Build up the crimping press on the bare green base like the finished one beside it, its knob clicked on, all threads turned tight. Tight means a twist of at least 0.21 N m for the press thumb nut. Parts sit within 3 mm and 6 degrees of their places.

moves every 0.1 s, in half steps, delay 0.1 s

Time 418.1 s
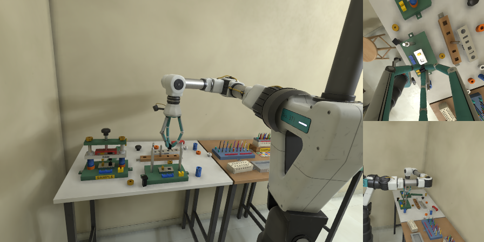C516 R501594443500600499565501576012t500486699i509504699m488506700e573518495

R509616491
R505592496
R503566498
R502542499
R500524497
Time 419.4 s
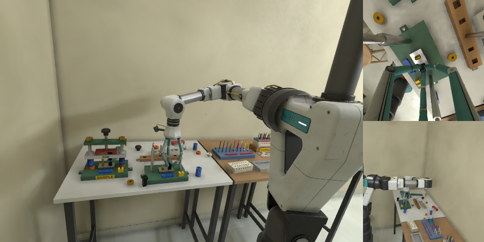C516 R502615442501600498567501574012t500486699i509504699m488506700e571522495

R502504499
R503504498
R502504499
R502504499
R500504497
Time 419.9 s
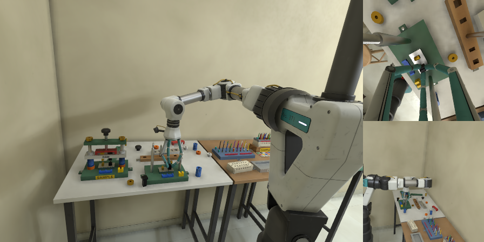C516 R502616442501600498567501574012t500486699i509504699m488506700e571521494

R502506496
R502506496
R503508498
hold
hold
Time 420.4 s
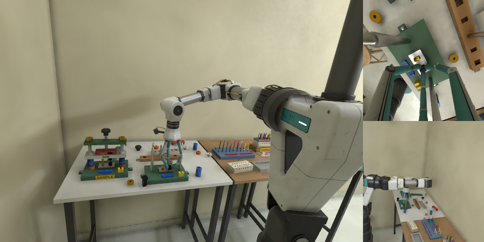C516 R502618442501600498567501574012t500486699i509504699m488506700e570521494

hold
hold
Rt500507498i496497499m507493497
Rt500501500i500500501m500500501
Rt500499500i501500500m499500500
Rt500498500i501501500m498500500
